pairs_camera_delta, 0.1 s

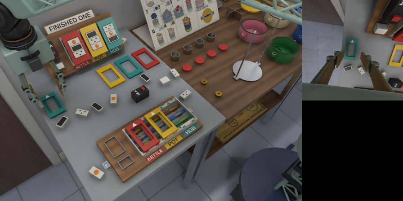R -353 -20 868, 2 61 79, 80 -48 36, 72. Base. Camera 747, 1 -61 -79

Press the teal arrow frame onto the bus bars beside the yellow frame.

position x=-11 y=+6 z=+11 rotation rx=+0.3 ry=-1.2 rz=+1.0 | base forward=+0 left=+0 turn_left=+0.0
